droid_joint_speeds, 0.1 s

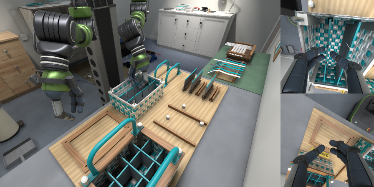R joints 40 1 109 -12 -72 -162, 408 -529 964, 0 0 -100, -52 85 1, 12, tips 0 -15 145, 12 14 147, -12 14 147. L joints -57 17 77 -27 -71 -118, 403 -218 892, -9 -11 -99, 100 -1 -9, 12, tips 0 15 145, 12 -14 147, -12 -14 146. Torso joints 736. Base. Camera 758 -616 1273, -50 59 -64, 77 63 -3

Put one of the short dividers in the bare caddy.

[-0.50, -0.20, 0.26, -0.08, -0.08, 0.15, 0.90, 0.000, 0.000, 0.000, 0.000, 0.000, 0.000, 0.000, 0.000, 0.000, 0.08, -0.14, 0.60, 0.05, -0.44, -0.22, 0.90, 0.000, 0.000, 0.000, 0.000, 0.000, 0.000, 0.000, 0.000, 0.000, 0.000, 0.000, 0.000, 0.00]
